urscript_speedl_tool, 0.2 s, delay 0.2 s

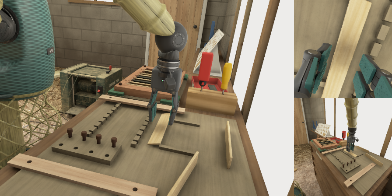R 68 285 593, 0 100 1, -97 0 26, 48. Base. Camera 344, 3 36 93, 100 -7 0

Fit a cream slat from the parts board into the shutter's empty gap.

speedl(in_tool([0.001, 0.002, 0.041, 0.00, 0.00, 0.00]), a=5)
rq_move(146)
set_base([0.000, 0.000, 0.00])
